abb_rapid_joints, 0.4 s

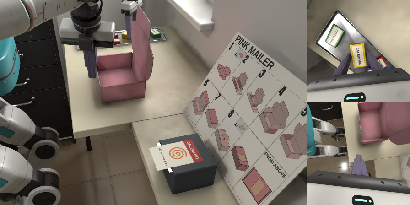R joints 134 63 -123 121 120 -74 -24, 370 -211 172, 0 28 -96, 96 -26 -7, 0. L joints 80 35 -77 48 79 -90 -26, 608 361 26, 0 0 -100, -61 -79 0, 62. Torso joints 266. Base. Camera 337 -970 607, 22 78 -59, 96 -27 1
T_ROB_R: MoveAbsJ [133.8,62.5,-123.2,121.1,119.8,-73.7,-23.9], vmax, fine, tool0;
T_ROB_R: g_MoveTo 0.0;
T_ROB_L: MoveAbsJ [80.0,35.3,-77.0,48.4,79.1,-90.1,-25.6], vmax, fine, tool0;
T_ROB_L: g_MoveTo 61.8;
Set_torso [266.4];
Set_base [0.0,0.0,0.0];

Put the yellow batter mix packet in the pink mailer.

T_ROB_R: MoveAbsJ [134.2,62.6,-123.0,121.1,120.1,-74.0,-23.9], vmax, fine, tool0;
T_ROB_L: MoveAbsJ [83.2,36.0,-79.7,49.7,81.6,-91.4,-24.7], vmax, fine, tool0;
T_ROB_L: g_MoveTo 45.7;
Set_torso [263.8];
Set_base [0.0,-0.1,0.0];
